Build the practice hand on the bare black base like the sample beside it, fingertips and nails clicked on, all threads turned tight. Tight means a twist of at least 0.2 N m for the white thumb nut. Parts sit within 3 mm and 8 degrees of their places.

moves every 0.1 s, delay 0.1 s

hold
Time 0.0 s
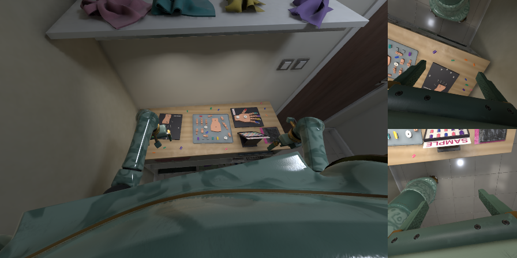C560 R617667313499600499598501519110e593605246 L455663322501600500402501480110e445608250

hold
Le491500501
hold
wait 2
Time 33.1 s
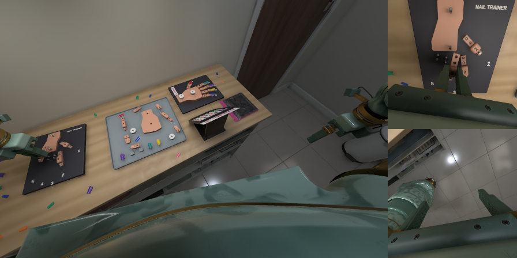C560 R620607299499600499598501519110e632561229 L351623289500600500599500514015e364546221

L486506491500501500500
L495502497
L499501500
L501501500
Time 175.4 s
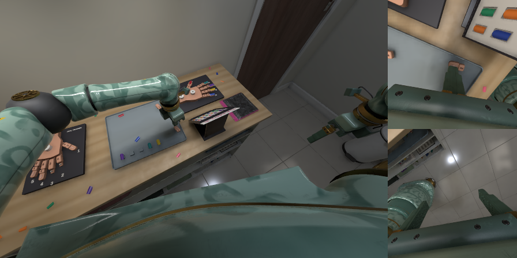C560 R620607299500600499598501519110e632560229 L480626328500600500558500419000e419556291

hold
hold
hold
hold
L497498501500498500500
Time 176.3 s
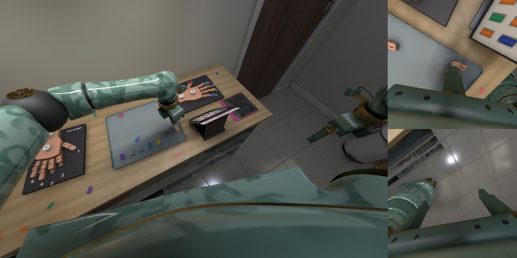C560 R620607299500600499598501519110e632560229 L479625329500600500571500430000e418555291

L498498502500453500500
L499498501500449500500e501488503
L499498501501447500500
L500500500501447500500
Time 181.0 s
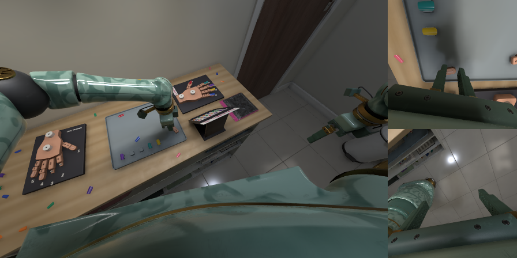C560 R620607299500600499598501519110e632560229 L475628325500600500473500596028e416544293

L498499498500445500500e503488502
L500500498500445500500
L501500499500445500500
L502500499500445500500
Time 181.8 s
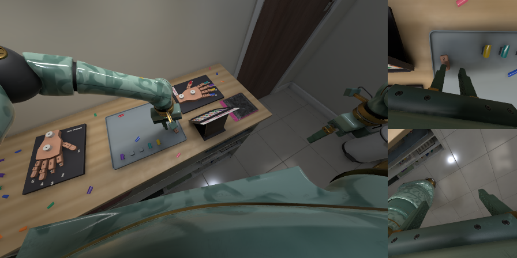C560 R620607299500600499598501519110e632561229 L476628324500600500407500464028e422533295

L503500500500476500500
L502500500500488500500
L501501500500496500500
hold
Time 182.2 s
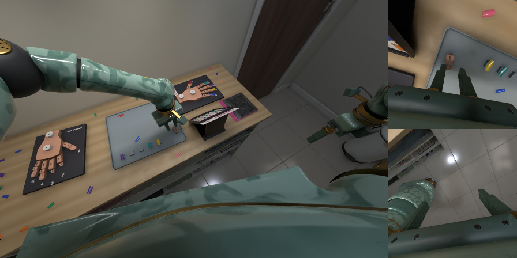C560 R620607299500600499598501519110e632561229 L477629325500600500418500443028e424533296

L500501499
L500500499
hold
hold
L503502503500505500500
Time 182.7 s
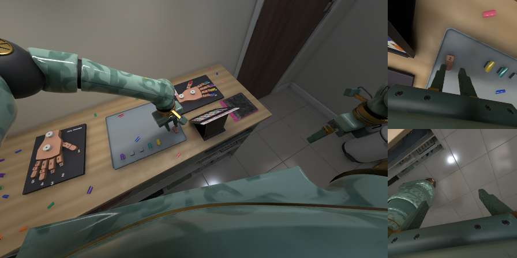C560 R620607299500600499598501519110e632561229 L477629324500600500418500443028e424533296

L506505506500510500500
L505507504500508500500
L502507502
L500507500
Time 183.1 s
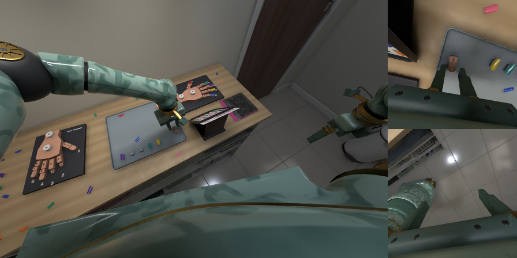C561 R620607299500600499598501519110e632561229 L478631326500600500413500451028e426536296

L500507499
L500505500
L500503500500500500472
hold
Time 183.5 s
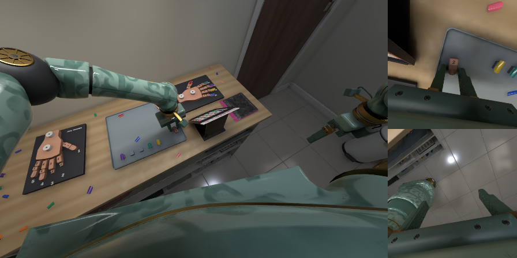C560 R620607299500600499598501519110e632561229 L478634326500600500413500451028e426538296

hold
hold
L500498500
L500488500
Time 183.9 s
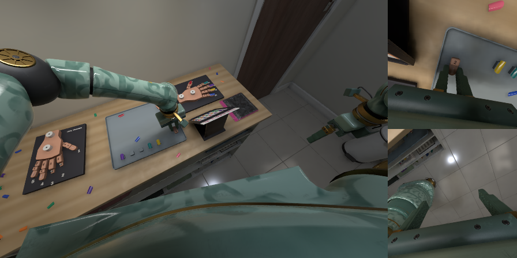C560 R620607299500600499598501519110e632561229 L478634326500600500413500451017e426538296

L500478499
L497477498500503500500
L492481496500507500500
L480483491500516500500
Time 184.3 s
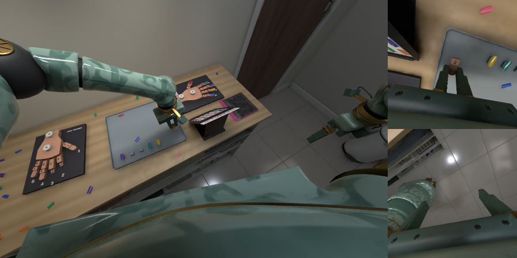C560 R620607299499600499598501519110e632561229 L478626326500600500411500454017e424533296

L467484485500526500500
L454490479499537500500
L445496475499545500500
L440500473500549501500
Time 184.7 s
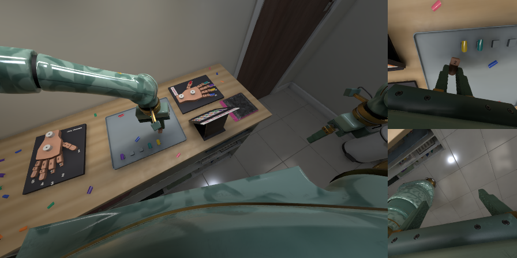C560 R620607299499600499598501519110e632561229 L462621319501600500400501496017e409529291

L439500472500550501500
L439500471499550501500
L439501471499550501500e454503452
L439501472499550501500e458503447
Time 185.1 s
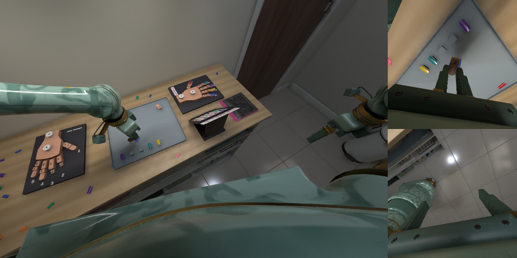C560 R620607299499600499598501519110e632561229 L433621306501600500429500570017e381531269

L439501472500550501500e463504443
L438501472500550501500
L438501472500551500500e474512435
L439500472499551501500e481512437
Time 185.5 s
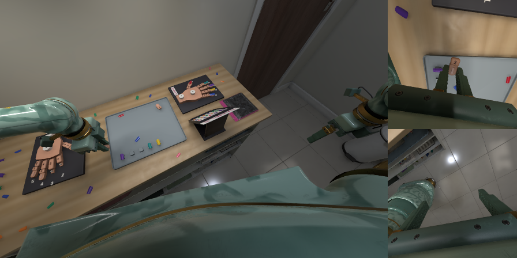C560 R620607299499600499598501519110e632561229 L407621295501600501495500600017e367534243

L438500471499550501500
L439500472500549501500
L441502473500548500500
L450507477500542500500
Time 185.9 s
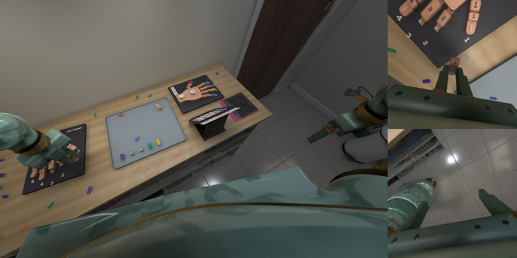C560 R620607299499600499598501519110e632560229 L385621285501600500555499583017e363536224

L460511481500534501500
L474511488500522501500
L487508494500511501500
L495504498500505501500
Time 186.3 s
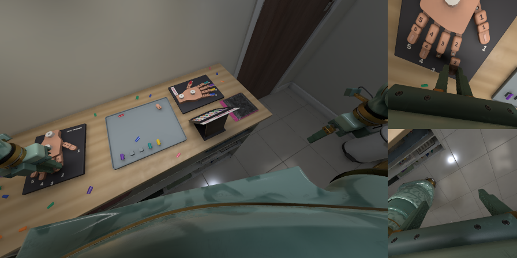C560 R620607299500600499598501519110e632560229 L370625278501600500585500553017e363537214

L499502500
hold
hold
hold
L500501501
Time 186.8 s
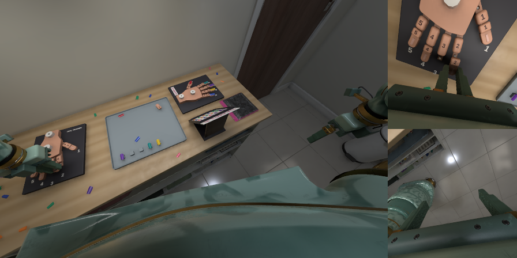C560 R620607299500600499598501519110e632560229 L369626278500600500586500551017e363538214

L499503502500499499500
L499506501
L499508500
L500507500
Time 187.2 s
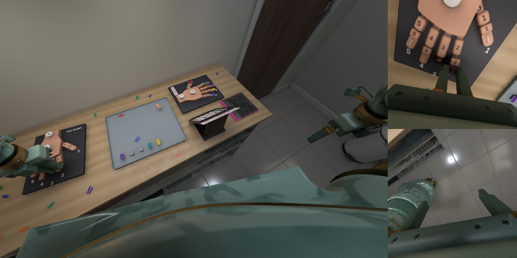C560 R620607299500600499598501519110e632560229 L369628279501600500586499551017e363538215

L500505500
L500504500
L499503500
L499503500
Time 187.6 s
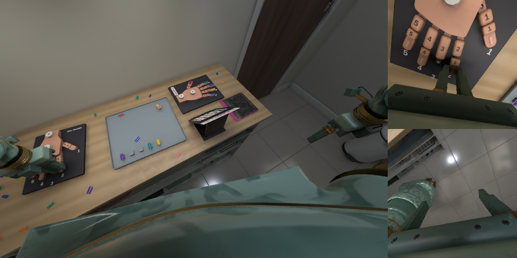C560 R620607299500600499598501519110e632560229 L369630279501600500586499551017e363538216

L500504500
L500503501
L500502500
hold
hold
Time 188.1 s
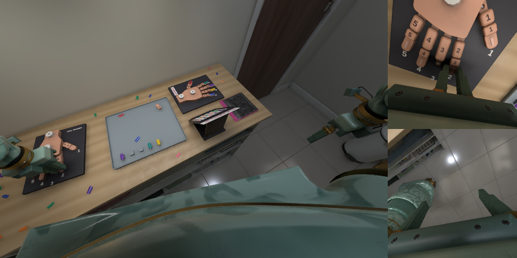C560 R620607299499600499598501519110e632560229 L369631279500600500586499552017e363538217

L500504500
L500506500
L500508500
L500510499499500500500
L500512499
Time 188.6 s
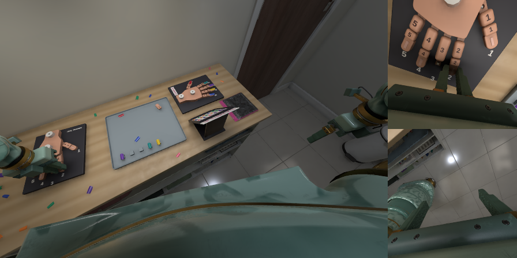C560 R620607299499600499598501519110e631561229 L368632280500600500586500551017e363539218

L500514499
hold
hold
hold
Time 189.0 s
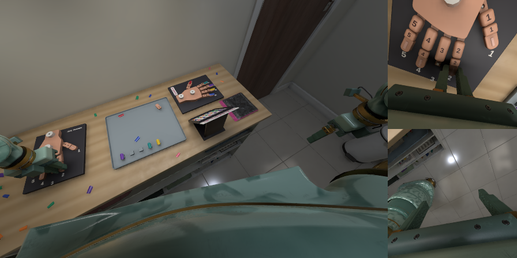C560 R620607299499600499598501519110e631561229 L368632280499600501586500551017e362539218

L500509499
L500506499
L500503499
L501501499499500499508
hold
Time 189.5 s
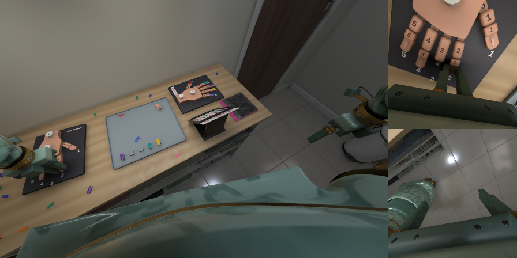C560 R620607299499600499598501519110e632560229 L369632279500600500586500551017e363539217

L500500500500500500510
L500500500500500500506
hold
hold
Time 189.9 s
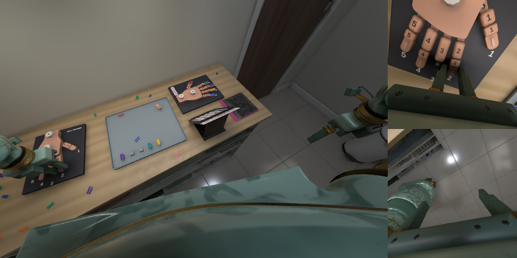C560 R620607299500600499598501519110e632560229 L369632279500600500586500552023e363539217

L501499499
L500492499
L500485500
L502483502500498500500
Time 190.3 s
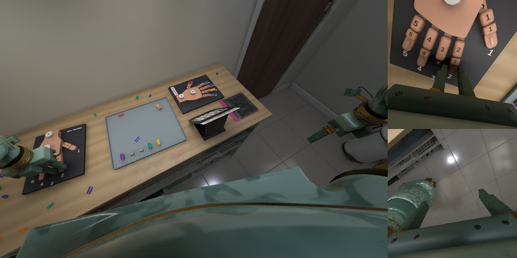C560 R620607299500600499598501519110e632560229 L369629279500600500586500551023e363538216

L506484506500493500505
L515486515500483500500
L525489525500472500500e499495526
L536493535500461500500
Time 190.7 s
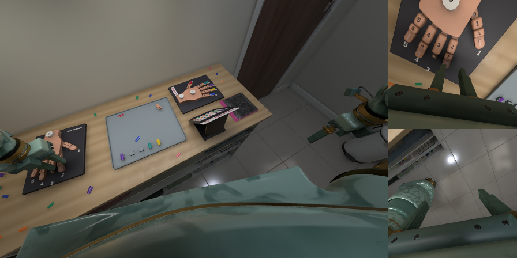C560 R620607299500600499598501519110e632560229 L373623284500600500575500566028e363538217

L543497542500452500500
L546500545500448500500
L546500546500447500500e515494561
L547500545500446500500e521492562
